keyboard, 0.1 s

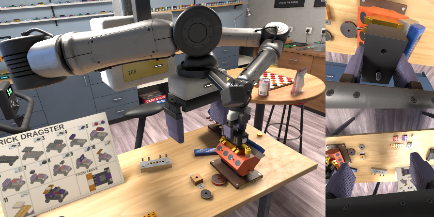R 51 213 365, 0 100 0, -86 0 -52, 94. L 241 464 717, -1 100 1, 91 0 41, 49. Base. Camera 645, -4 43 90, 100 8 0

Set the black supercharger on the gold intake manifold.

L> f3 x10
